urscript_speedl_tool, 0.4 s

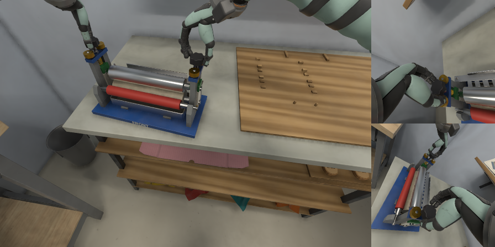R 24 207 356, 2 100 -2, -72 3 69, 41, tips 13 13 104, 18 66 105, 3 66 105. L -245 207 435, -2 100 -3, 40 -2 -91, 41, tips 13 -12 104, 17 -67 106, 4 -66 105. Base. Head 0 34. Camera 401, 0 78 62, 100 0 0

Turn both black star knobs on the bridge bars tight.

speedl(in_tool([0.001, 0.000, 0.001, 0.00, 0.00, -0.04]), a=5) # right
rq_move(126) # right
set_thumb([0.000, 0.000, 0.000]) # right
set_index([0.000, 0.000, 0.000]) # right
set_middle([0.000, 0.000, 0.000]) # right
speedl(in_tool([0.000, 0.001, 0.001, -0.04, 0.04, -1.66]), a=5) # left
rq_move(124) # left
set_thumb([0.000, 0.000, 0.000]) # left
set_index([0.000, 0.000, 0.000]) # left
set_middle([0.000, 0.000, 0.000]) # left
set_base([0.000, 0.000, 0.000])
set_head([0.00, 0.00])
